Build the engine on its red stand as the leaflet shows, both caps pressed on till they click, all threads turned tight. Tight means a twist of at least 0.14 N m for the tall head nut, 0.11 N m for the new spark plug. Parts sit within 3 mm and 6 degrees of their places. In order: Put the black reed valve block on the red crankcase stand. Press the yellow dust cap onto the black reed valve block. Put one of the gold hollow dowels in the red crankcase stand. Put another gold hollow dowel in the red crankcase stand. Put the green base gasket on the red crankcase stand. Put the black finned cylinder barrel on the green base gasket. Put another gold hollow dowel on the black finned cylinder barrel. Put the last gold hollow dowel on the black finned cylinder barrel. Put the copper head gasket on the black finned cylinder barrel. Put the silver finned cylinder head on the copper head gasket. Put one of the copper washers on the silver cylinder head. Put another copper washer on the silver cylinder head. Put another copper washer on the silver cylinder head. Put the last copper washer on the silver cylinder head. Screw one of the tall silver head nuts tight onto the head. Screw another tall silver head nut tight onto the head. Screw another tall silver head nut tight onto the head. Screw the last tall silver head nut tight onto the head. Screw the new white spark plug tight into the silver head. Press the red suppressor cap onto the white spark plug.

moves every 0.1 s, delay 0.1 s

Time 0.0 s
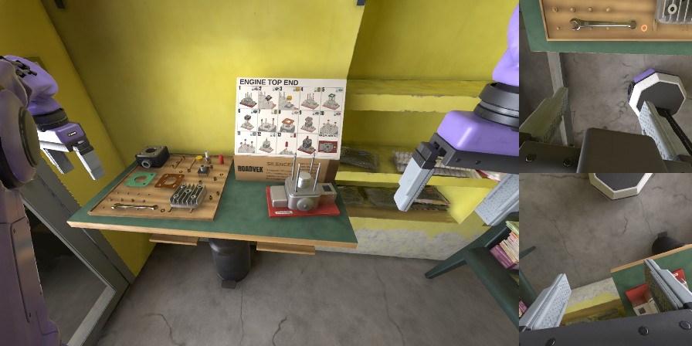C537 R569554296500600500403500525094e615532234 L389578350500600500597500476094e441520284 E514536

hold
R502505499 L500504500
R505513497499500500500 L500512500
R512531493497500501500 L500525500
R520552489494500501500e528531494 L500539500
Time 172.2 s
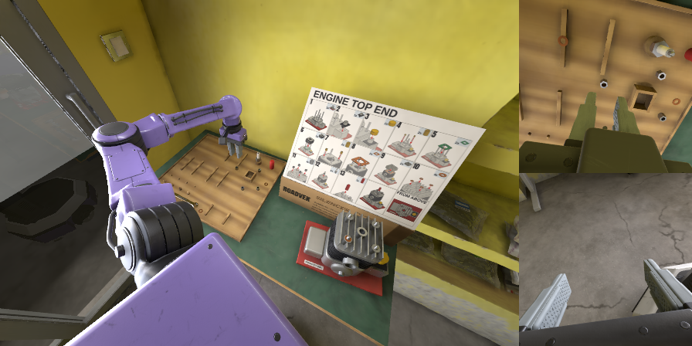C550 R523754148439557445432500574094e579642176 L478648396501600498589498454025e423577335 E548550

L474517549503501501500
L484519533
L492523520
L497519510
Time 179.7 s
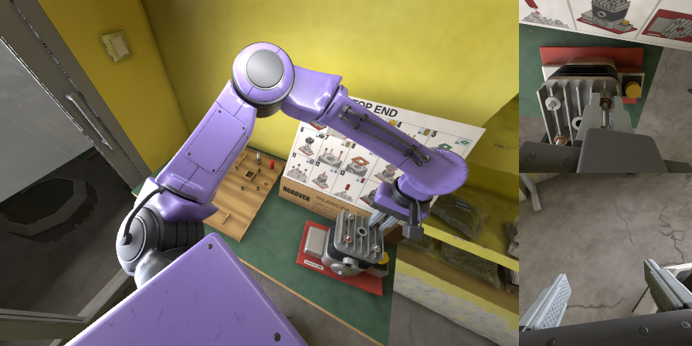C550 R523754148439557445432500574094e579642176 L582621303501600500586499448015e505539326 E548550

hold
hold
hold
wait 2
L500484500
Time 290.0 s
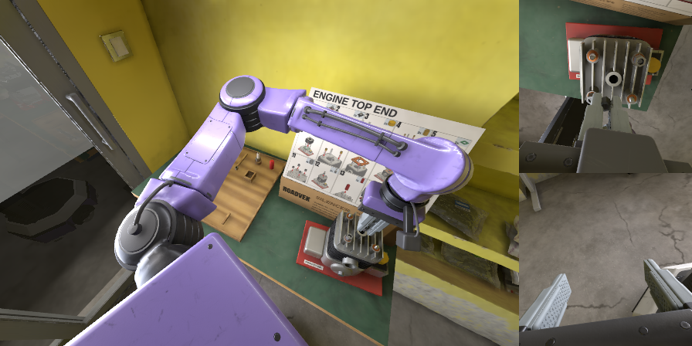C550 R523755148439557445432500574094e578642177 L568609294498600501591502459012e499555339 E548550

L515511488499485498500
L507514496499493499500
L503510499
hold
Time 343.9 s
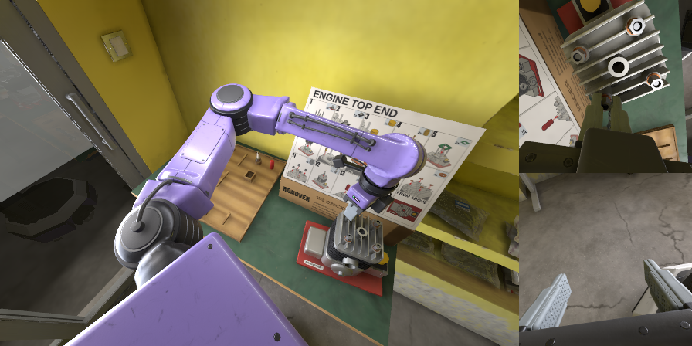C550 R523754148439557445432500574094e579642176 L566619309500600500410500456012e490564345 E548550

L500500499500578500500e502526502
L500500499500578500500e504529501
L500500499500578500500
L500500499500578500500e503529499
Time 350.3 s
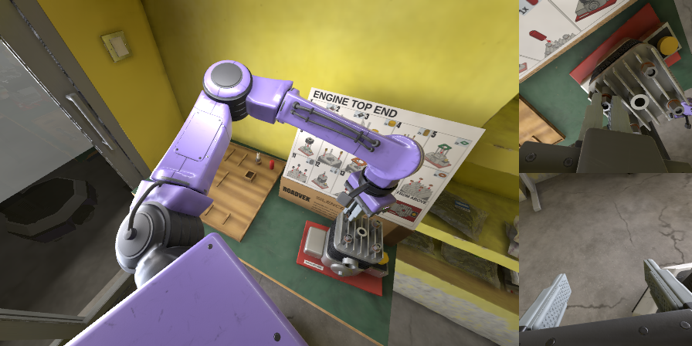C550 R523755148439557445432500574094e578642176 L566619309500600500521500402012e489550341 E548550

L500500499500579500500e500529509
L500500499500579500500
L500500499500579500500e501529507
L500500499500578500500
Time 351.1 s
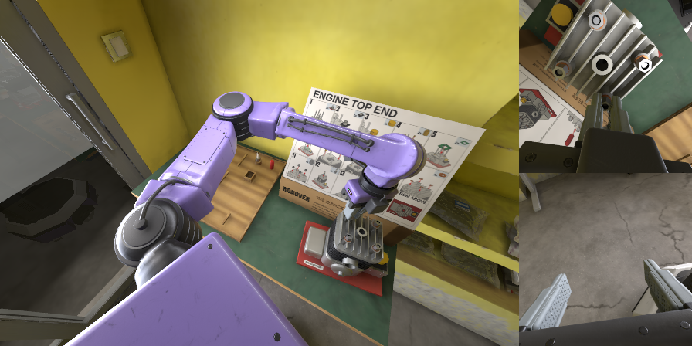C550 R523755148439557445432500574094e578642176 L566619309500600500400500496012e490567345 E548550

L500500499500579500500e504528501
L500500499500578500500
L500500499500578500500e505528498
L499500499500578500500
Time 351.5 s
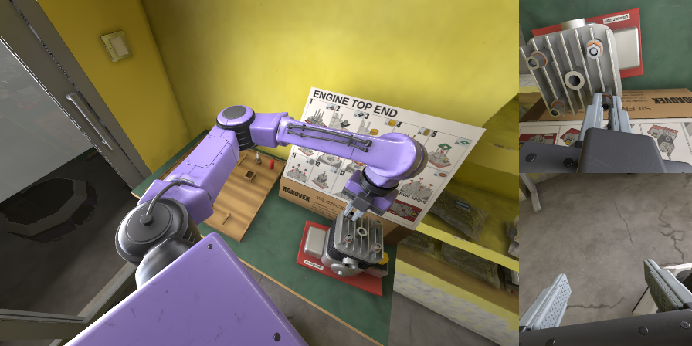C550 R523754148439557445432500574094e579642176 L566619309500600500433500574012e491575345 E548550

L499500499499579500500e505529496
L499500499500577500500
L499500499500567500500e504526495
L499500500500553500500
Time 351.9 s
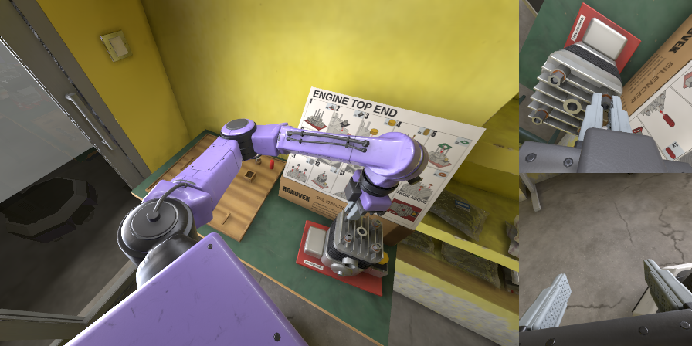C550 R523754148439557445432500574094e579642176 L566619309500600500513500599012e492584344 E548550

L499500500500533500500
L499500500500517500510
L499500500500506500509
L500500500500499500500
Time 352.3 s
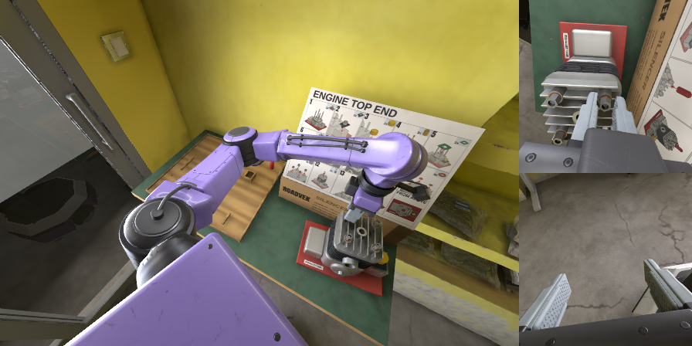C550 R523755148439557445432500574094e579642177 L566619309500600500549500587022e493589343 E548550

L500500500500488500500
L500500500500474500500e499491502
L500500500500455500500
L500500500499438500500e497479504
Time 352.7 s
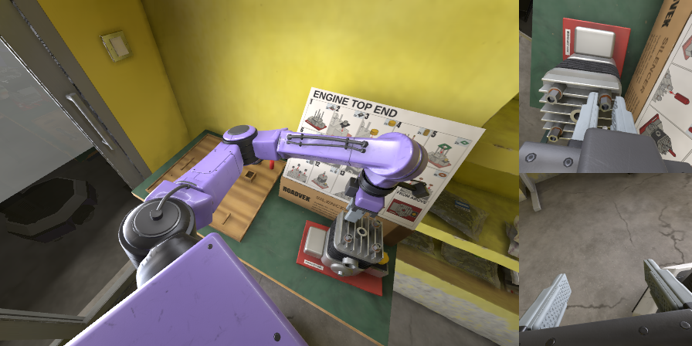C550 R523755148439557445432500574094e578642176 L566619309500600500535500594021e493588344 E548550

L500500500499428500500
L500500500500423500500e497475503
L500500500500422500500
L500499500500422500500e496476502
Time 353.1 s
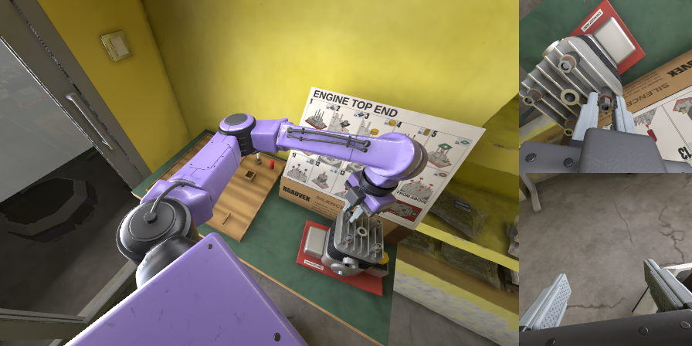C550 R523754148439557445432500574094e579642176 L566619309500600500459500591021e492580345 E548550

L500499500500422500500
L500499500500421500500e497475500
L500500500500421500500
L500500500500421500500e498475498
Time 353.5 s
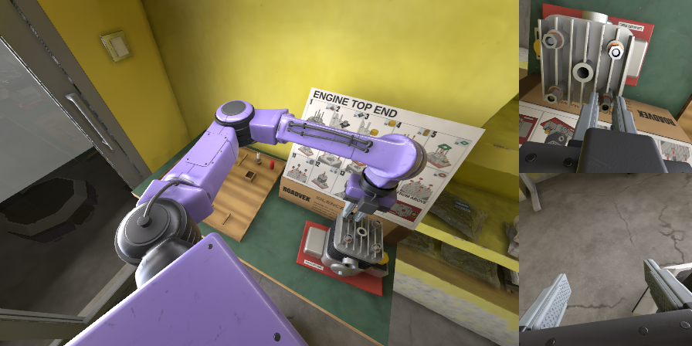C550 R523755148439557445432500574094e578642176 L566620309500600500404500527021e491572345 E548550

L500500500500422500500
L500499500500422500500e497475497
L500499500500422500500
L500499500500421500500e498475495
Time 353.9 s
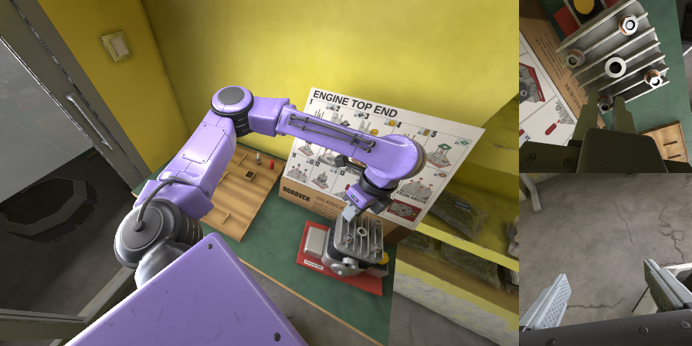C550 R523755148439557445432500574094e579642176 L566620309500600500417500444021e490564345 E548550

L500500500500421500500
L500500500500421500500e498475493
L500500500500422500500
L500499500500422500500e498474491
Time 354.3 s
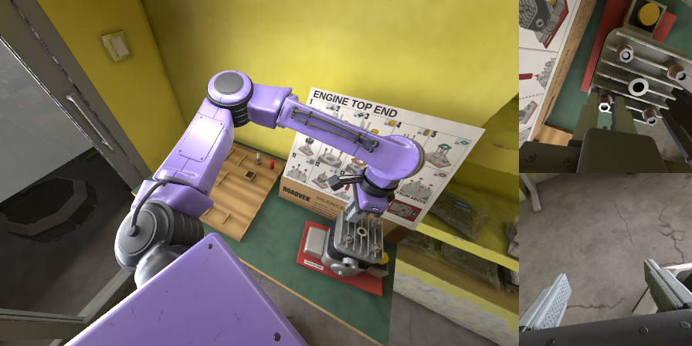C550 R523755148439557445432500574094e578642176 L566620309500600500490500400021e490555343 E548550

L500499500500422500500
L500499500500421500500e500473488
L500500500500421499500
L500500501500423499500e500474485
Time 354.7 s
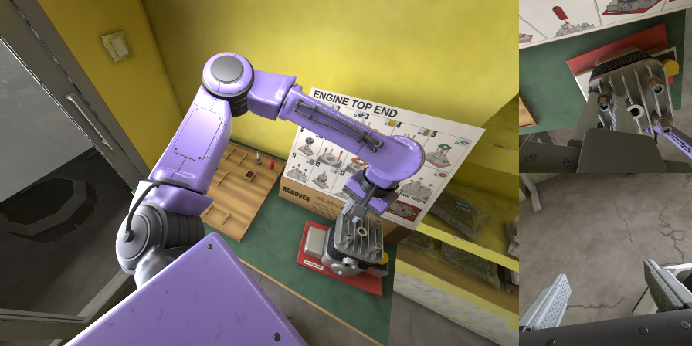C550 R523755148439557445432500574094e579642176 L566620309500600500570500428021e490546339 E548550

L499500500500434500500
L499499501500448500500
L500499500500467500500
hold
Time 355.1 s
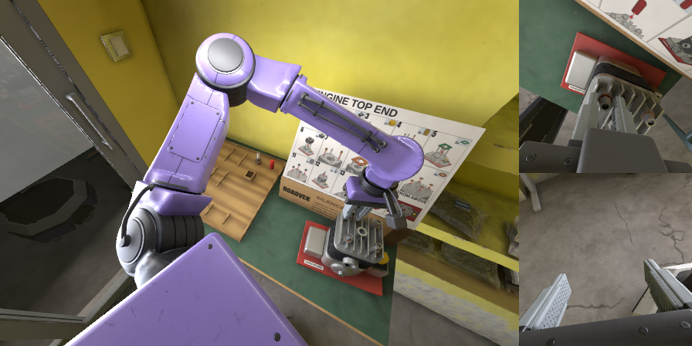C550 R523754148439557445432500574094e579642176 L566619309500600500600500492021e490538334 E548550

L500500500
hold
hold
hold
hold
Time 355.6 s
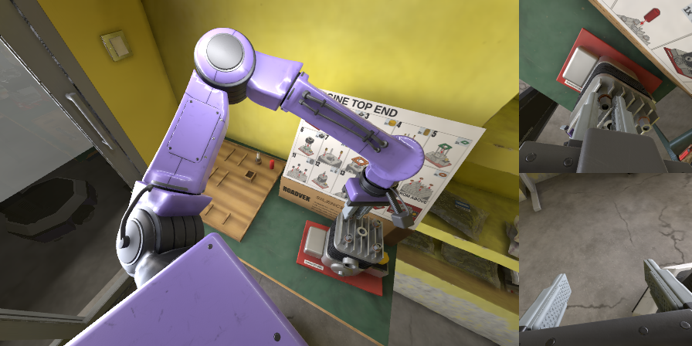C550 R523754148439557445432500574094e579642176 L566619309500600500600500501021e490536333 E548550

hold
L499500499
Le499503503
hold
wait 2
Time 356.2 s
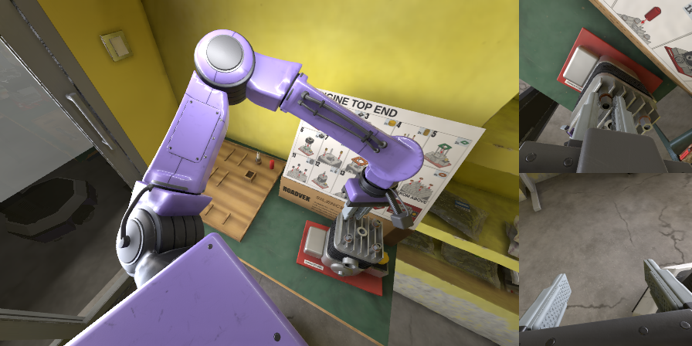C550 R523754148439557445432500574094e579642176 L566619309500600500600500501021e490537333 E548550

hold
L500500500500500500479
hold
hold
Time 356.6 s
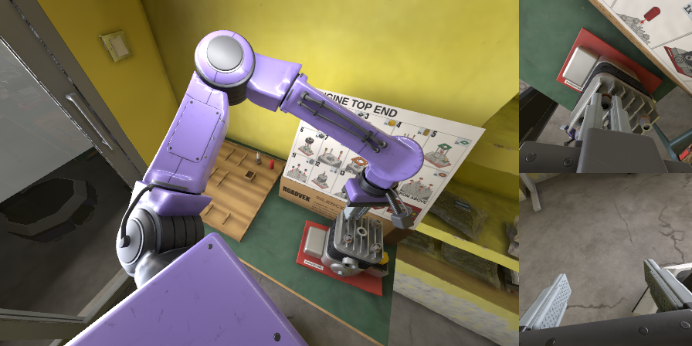C550 R523754148439557445432500574094e578642176 L566619309500600500600500501012e490537333 E548550

hold
L499500500500506500500
L499500500500518500500
L499500500500535500500e498513510
L499500500500554500500
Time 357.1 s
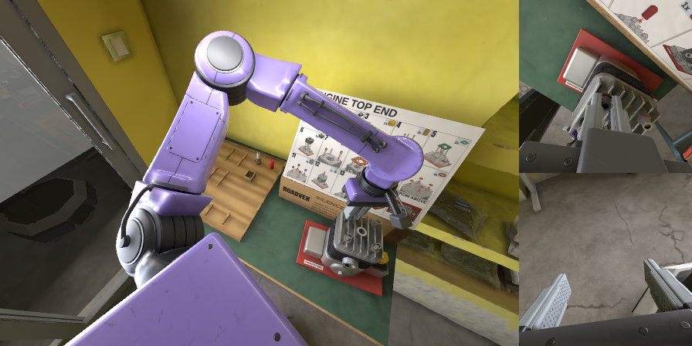C550 R523755148439557445432500574094e578642176 L566619309500600500600500495012e490537334 E548550

L499500500500567500500e498526516
L500500500500575500500
L500500500500577500500e499531515
L500500500500578500500
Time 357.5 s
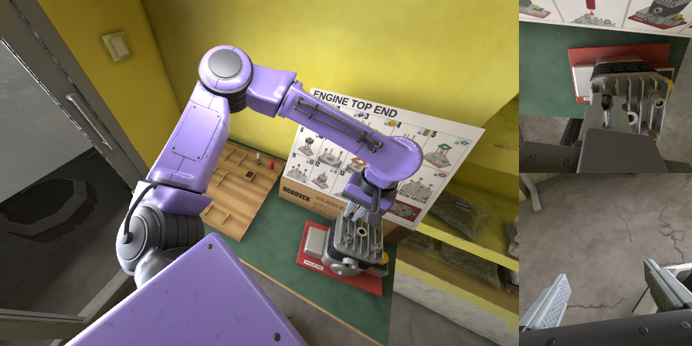C550 R523755148439557445432500574094e578642176 L566620309500600500576500435012e489544338 E548550

L500500500500578500500e500529512
L500500499500579500500e500529511
L500500499500579500500
L500500499500579500500e501528508
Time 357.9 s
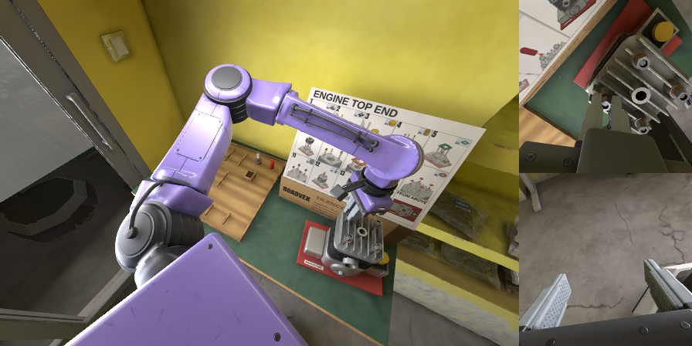C550 R523754148439557445432500574094e579642176 L566620309500600500499500400012e489553342 E548550

L501500498500578500500
L500500498500578500500e502529506
L500500498500578500500
L500500498500579500500e502529504
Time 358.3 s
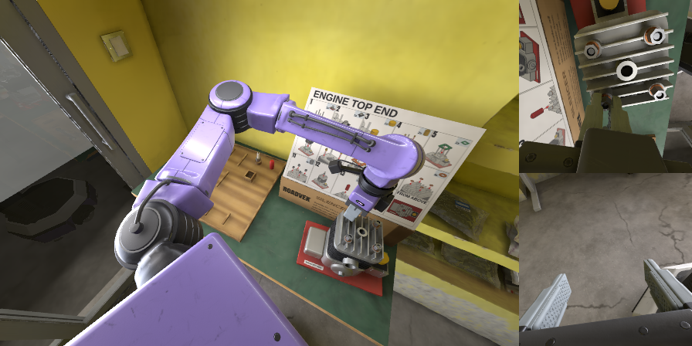C550 R523754148439557445432500574094e579642176 L566620309500600500423500436012e489562344 E548550

L500500498500579500500
L499500498500579500500e502527502
L499500498500579500500e503528501
L499500498500579500500
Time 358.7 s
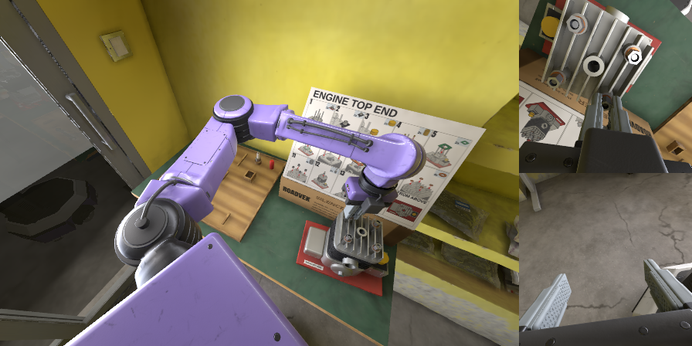C550 R523754148439557445432500574094e578642176 L566620309500600500402500518012e490570345 E548550

L499500498500579500500e503529499
L498500498500578500500
L498500498500578500500e504528497
L498500498500579501500
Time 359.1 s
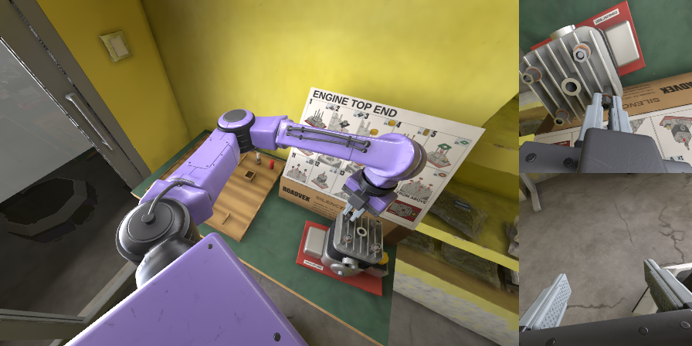C550 R523755148439557445432500574094e578642176 L566620309500600500451500587012e491579345 E548550

L498500498500572501500e505527495
L498500499500561501500
L498500499500543500500
L498500499500525500500
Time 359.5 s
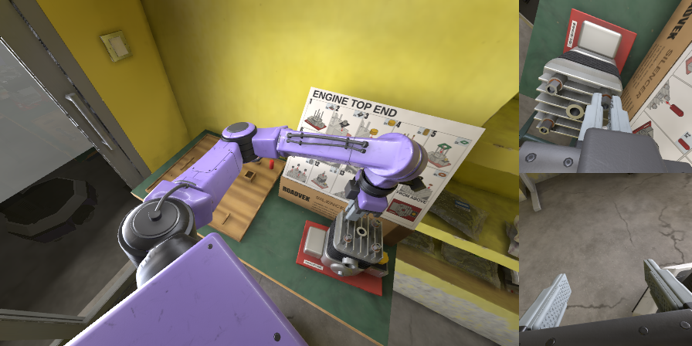C550 R523754148439557445432500574094e578642176 L566620309500600500529500596012e492587344 E548550

L498500499500511500510
L498500499500503500509
hold
hold
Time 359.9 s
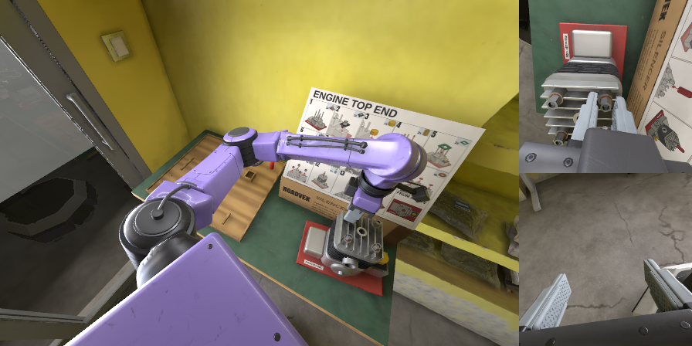C550 R523755148439557445432500574094e579642176 L566620309500600500549500587021e493589343 E548550

L501500500500494501500
L501500500500482500500
L500500500500465500500e499490502
L500500500500446500500
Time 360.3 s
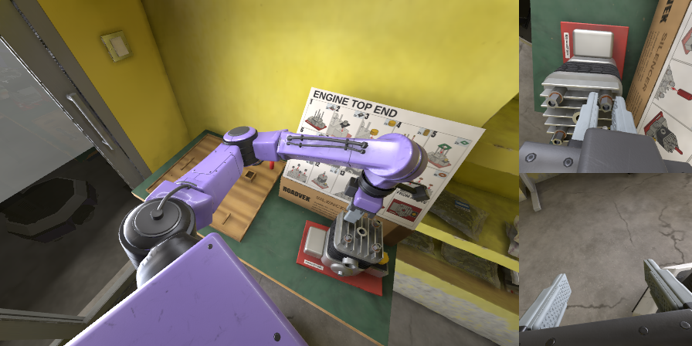C550 R523755148439557445432500574094e578642176 L566620309500600500544500590021e493588344 E548550

L500500499499433500500
L500500500500425500500e495473505
L499499500500422500500
L499499500500421500500e495475503
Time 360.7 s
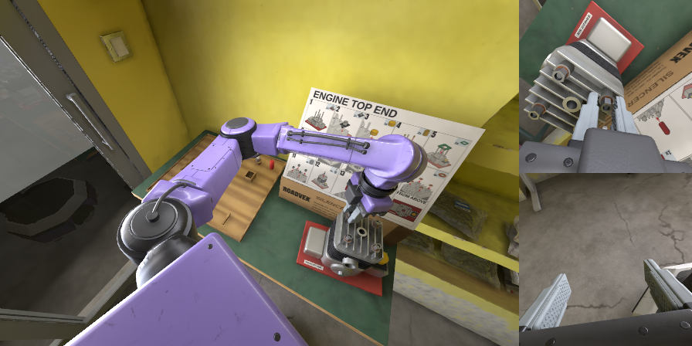C550 R523755148439557445432500574094e578642176 L566620309500600500480500598021e492582345 E548550

L500499500500421500500
L500500500500422500500e496477501
L500500501500422500500
L500500501500422500500e497477499
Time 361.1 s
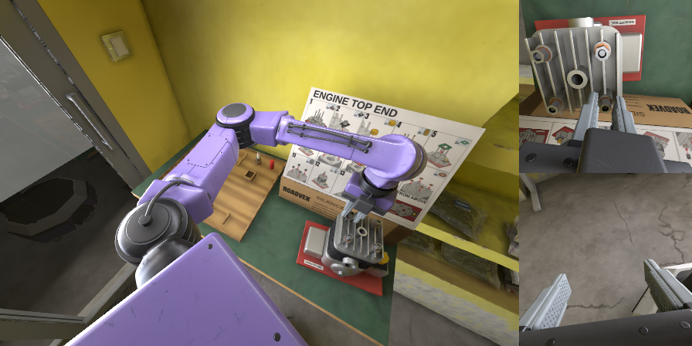C550 R523754148439557445432500574094e579642176 L566620309500600500412500547021e491573346 E548550

L500499500500421500500
L500499500500421500500e497474497
L500499500500421500500
L500500500500422500500e499475495
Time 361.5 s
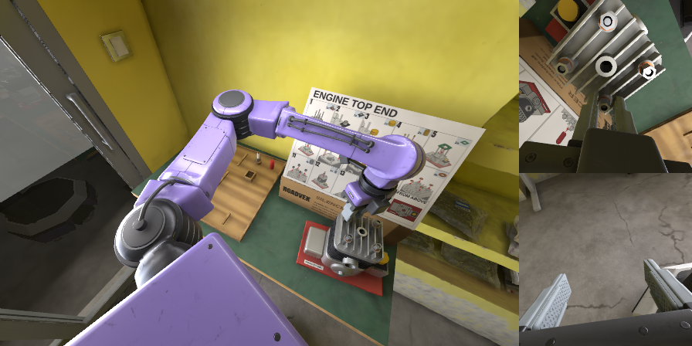C550 R523754148439557445432500574094e579642176 L566620309500600500407500463021e490565345 E548550

L500500500500422500500
L500500500500422500500e498476494
L500499500500421500500
L500499500500421500500e500475491
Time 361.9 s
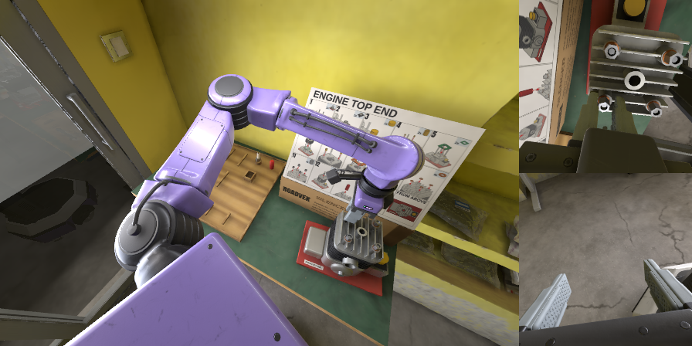C550 R523755148439557445432500574094e579642176 L566620309500600500469500405021e490556343 E548550

L500499500500421500500
L500500500500422500500e500474489
L500500500500422500500
L500500500500422500500e501473485
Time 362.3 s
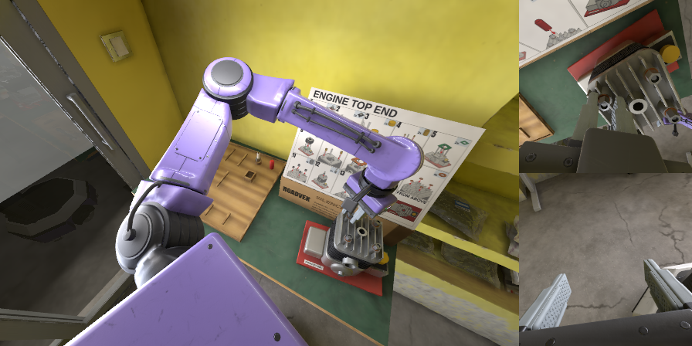C550 R523755148439557445432500574094e579642176 L566620309500600500553500415021e490547340 E548550

L500499500500428499500
L500499501500439499500e500480487
L500499501500457500500
L499500500500476500500
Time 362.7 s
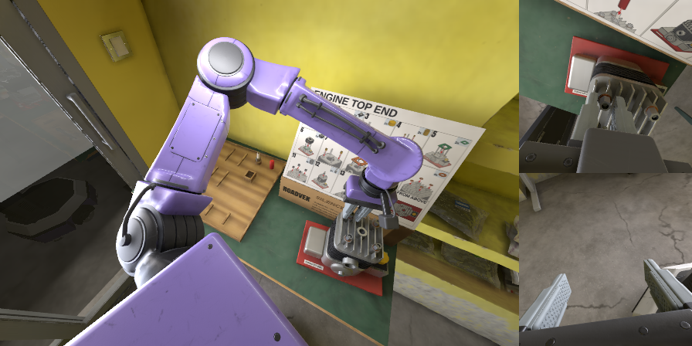C550 R523754148439557445432500574094e579642176 L566620309500600500598500480021e490539335 E548550

L500500500
L500500500500497500500
hold
hold
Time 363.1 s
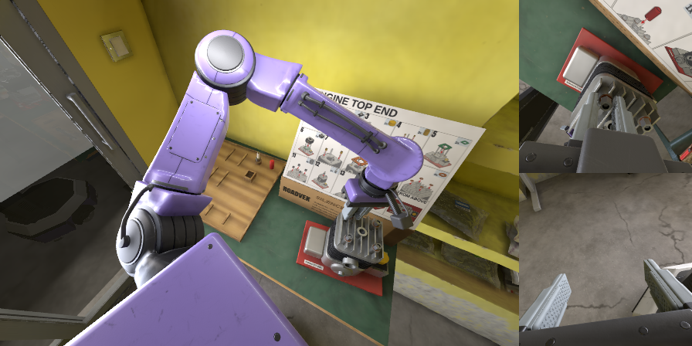C550 R523754148439557445432500574094e579642176 L566620309500600500600500501021e490537333 E548550

L500500500500500500479
hold
hold
hold
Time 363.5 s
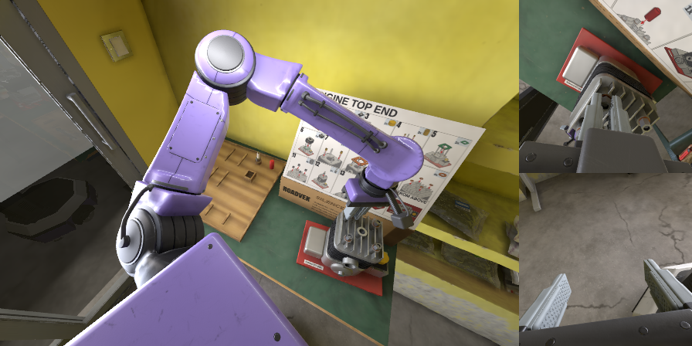C550 R523754148439557445432500574094e579642176 L566620309500600500600500501012e490537333 E548550

L499500500500502500500
L499500500500512500500
L499500500500525500500e498510508
L499500500500544500500
L499500500500560500500e498524515
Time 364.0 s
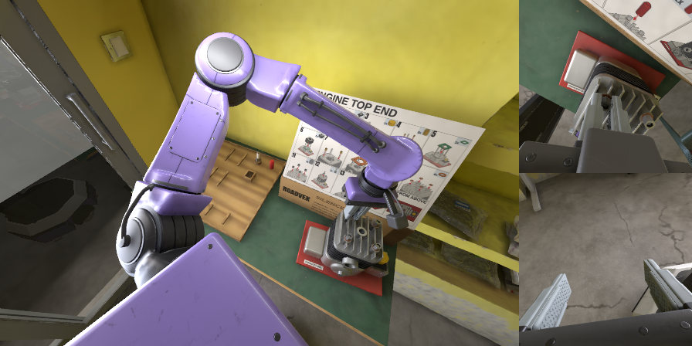C550 R523754148439557445432500574094e579642176 L566620309500600500599500485012e490538334 E548550

L499500500500570500500
L500500500500574500500e498529516
L500500499500575500500
L500500499500576500500e500529513
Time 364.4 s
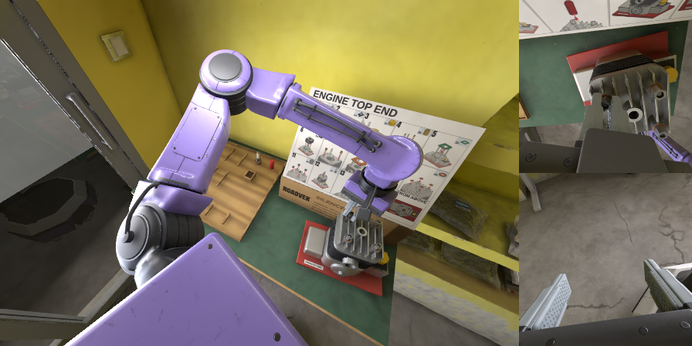C550 R523754148439557445432500574094e579642176 L566620309500600500562500422012e489545339 E548550

L500500499500576500500
L500500499500577500500e500529510
L500500499500577500500
L500500499500577500500e501529508
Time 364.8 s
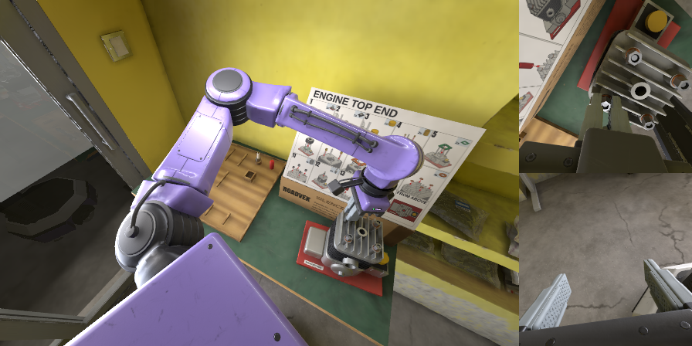C550 R523754148439557445432500574094e579642176 L566620309500600500482500402012e489554342 E548550

L500500499500576500500
L500500498500576500500e501528506
L500500498500576500500
L500500498500576500500e503527503
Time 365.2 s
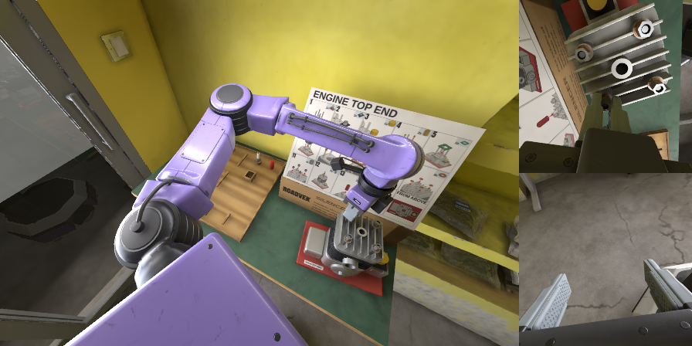C550 R523755148439557445432500574094e578642176 L566620309500600500414500448012e489562344 E548550

L499500498500576500500
L499500498500577500500e504526501
L499500498500577500500
L499500498500577500500e504527499
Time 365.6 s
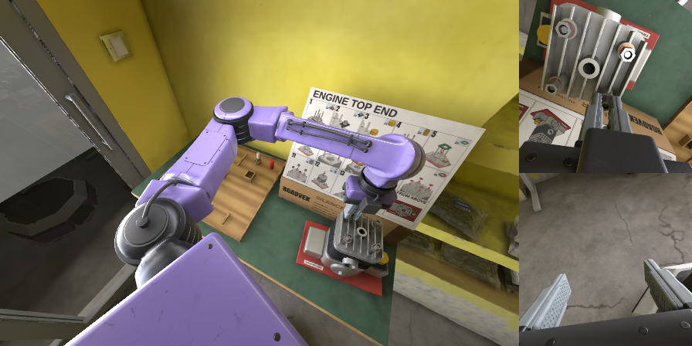C550 R523754148439557445432500574094e578642176 L566620309500600500405500530012e490570345 E548550

L499500498500576500500
L499500498500574500500e504527498
L499500498500565500500
L498500498500552500500e504521497
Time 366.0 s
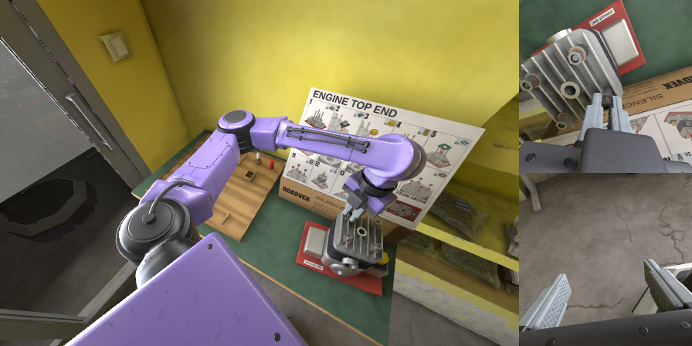C550 R523754148439557445432500574094e578642176 L566620309500600500458500591012e491578345 E548550

L498500499500533500500
L498500499500518501500
hold
hold
